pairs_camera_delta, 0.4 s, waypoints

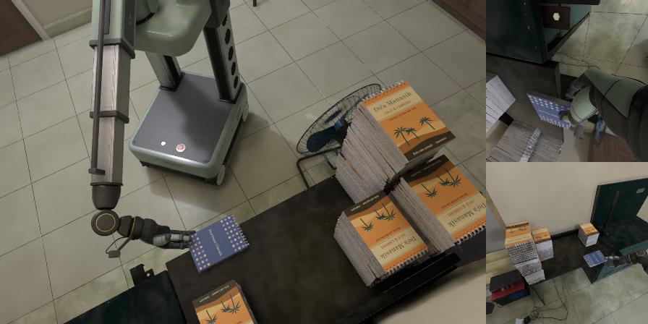R -152 223 918, 98 -2 -19, 17 47 87, 18, tips 15 30 124, 21 62 125, 4 63 125, -12 62 122. Camera 902, -10 -46 -88

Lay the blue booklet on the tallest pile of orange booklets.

position x=+0 y=-1 z=+0 rotation rx=-0.1 ry=+0.0 rz=+0.0 grip=-11 thumb thumb_x=-1 thumb_y=+8 thumb_z=+0 index index_x=+0 index_y=-1 index_z=+0 middle middle_x=+0 middle_y=-8 middle_z=+0 ring ring_x=+0 ring_y=-8 ring_z=+0
